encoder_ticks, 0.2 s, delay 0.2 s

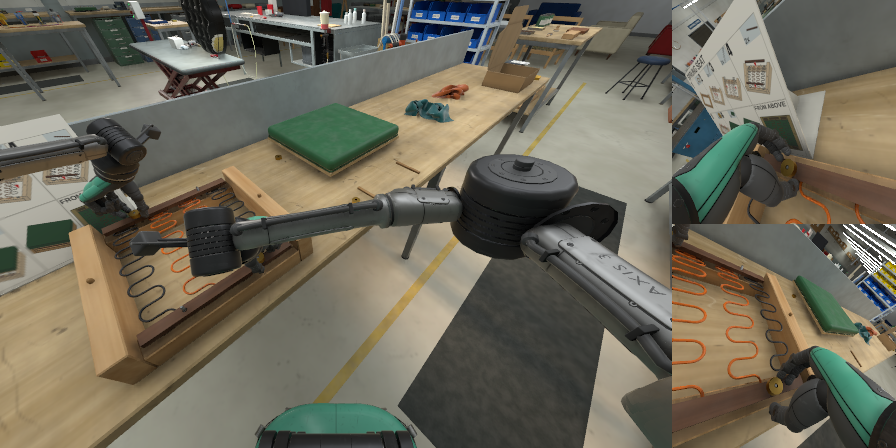R joints 92 0 -94 101 44 -94 99, 419 152 81, 3 -1 -100, 100 2 3, 34, tips 15 23 124, 24 71 125, 6 71 125, -10 40 66, -21 39 59. L joints 109 60 -114 81 60 -89 110, 553 502 82, -1 4 -100, -6 -100 -4, 34, tips 15 -22 125, 24 -71 125, 6 -71 126, -10 -40 66, -21 -39 59. Torso joints 217. Base. Head 0 38. Camera 153 0 466, 68 0 -73, 0 -100 0
3090,2048,975,3197,2545,975,3179,34,15,23,124,24,71,125,6,71,125,-10,40,66,-21,39,59,3289,2736,750,2965,2730,1041,3296,34,15,-22,125,24,-71,125,6,-71,126,-10,-40,66,-21,-39,59,217,0,0,2048,2048,2479

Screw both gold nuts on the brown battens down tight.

3090,2048,975,3196,2545,976,3178,34,15,23,124,24,72,126,6,71,125,-10,40,66,-21,39,59,3284,2732,750,2962,2730,1046,3295,19,16,-35,122,23,-65,124,6,-63,124,-10,-40,65,-21,-39,58,217,0,0,2048,2048,2479
